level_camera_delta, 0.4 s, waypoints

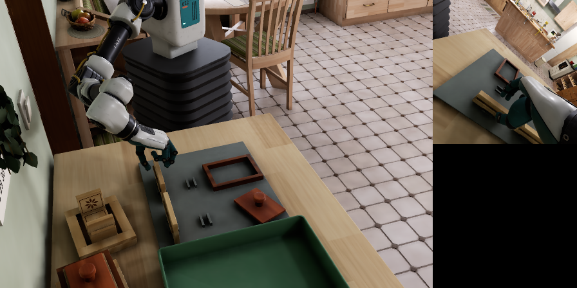R -202 735 1006, 0 100 0, 94 0 34, 35, tips 15 22 124, 24 72 125, 6 72 125, -10 40 66, -21 39 59. Base. Camera 1679, -3 56 83, 100 5 0

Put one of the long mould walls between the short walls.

R500530500500500500499t500500500m499500500r500500500l500500501 B500500500
